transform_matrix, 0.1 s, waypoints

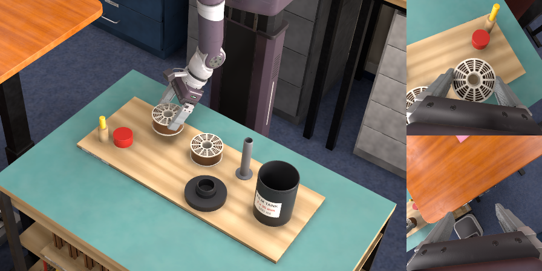R 239 -464 1184, 38 -6 -92, -37 -92 -9, 94. L 411 78 911, 41 -30 -86, -60 -80 -1, 90. Base. Camera 1538 908 2212, -60 -38 -70, -57 82 5
right matrix: 0.847 -0.372 0.381 0.239 -0.379 -0.924 -0.059 -0.464 0.374 -0.094 -0.923 1.184; gripper: 0.094
left matrix: 0.685 -0.601 0.412 0.411 -0.518 -0.800 -0.304 0.078 0.512 -0.005 -0.859 0.911; gripper: 0.090
base: 0.000 0.000 0.000

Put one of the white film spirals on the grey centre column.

right matrix: 0.846 -0.372 0.382 0.239 -0.378 -0.924 -0.060 -0.463 0.375 -0.093 -0.922 1.184
left matrix: 0.776 -0.428 0.464 0.411 -0.368 -0.904 -0.217 0.153 0.513 -0.003 -0.859 0.963; gripper: 0.078
base: 0.000 0.000 0.001
